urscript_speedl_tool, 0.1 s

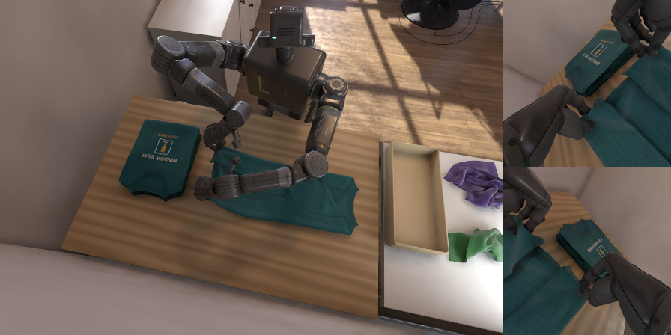R -153 925 493, 0 100 0, -99 0 -11, 1, tips 17 34 125, 22 50 126, 8 51 126, -13 47 122, -28 49 110. L -171 941 316, 0 100 0, 93 0 -37, 2, tips 14 -33 125, 21 -50 126, 7 -51 125, -13 -49 122, -27 -49 109. Base. Camera 1070, -1 92 40, 100 1 0

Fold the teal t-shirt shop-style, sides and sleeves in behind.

speedl(in_tool([-0.005, 0.018, -0.082, 0.00, 0.00, 0.00]), a=5) # right
rq_move(255) # right
set_thumb([0.000, 0.000, 0.000]) # right
set_index([0.000, 0.000, 0.000]) # right
set_middle([0.000, 0.000, 0.000]) # right
set_ring([0.000, 0.000, 0.000]) # right
set_little([0.000, 0.000, 0.000]) # right
speedl(in_tool([-0.006, -0.026, -0.079, 0.00, 0.00, 0.00]), a=5) # left
rq_move(255) # left
set_thumb([0.000, 0.000, 0.000]) # left
set_index([0.000, 0.000, 0.000]) # left
set_middle([0.000, 0.000, 0.000]) # left
set_ring([0.000, 0.000, 0.000]) # left
set_little([0.000, 0.000, 0.000]) # left
set_base([0.000, 0.000, 0.00])
